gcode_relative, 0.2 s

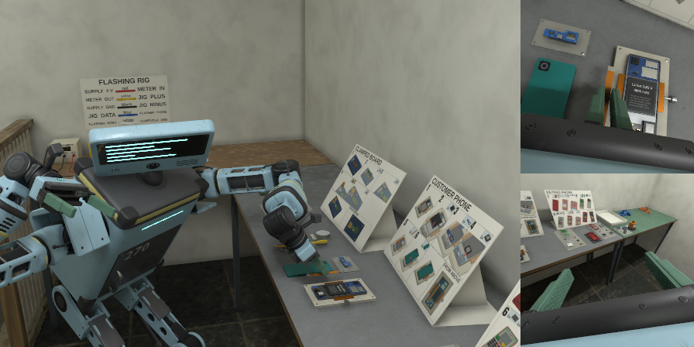R 376 -378 1171, 95 7 -30, 17 -92 35, 110. L 628 193 849, 43 44 -79, 71 -70 0, 10. Base. Camera 1224 -974 1540, -55 79 -29, 83 56 -3

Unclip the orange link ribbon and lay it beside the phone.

T2 G91 G1 X-17.2 Y10.8 Z-22.6 A0.0 B0.0 C0.0 S0.4
